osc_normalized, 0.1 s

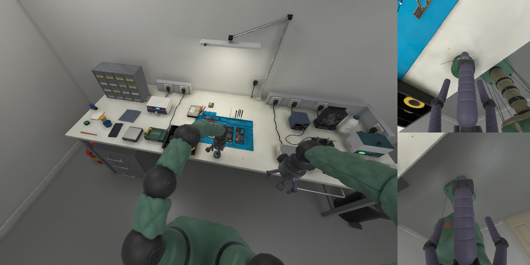R 378 -291 296, 0 0 -100, 0 -100 0, 102. L 628 -4 46, 0 0 -100, -29 -96 0, 68. Camera 50 14 956, 62 13 -77, 20 -98 0

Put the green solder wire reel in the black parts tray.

[0.000, 0.000, 0.000, 0.000, 0.000, 0.000, -1.00, 0.001, 0.006, 0.000, 0.000, 0.000, 0.000, -0.33]
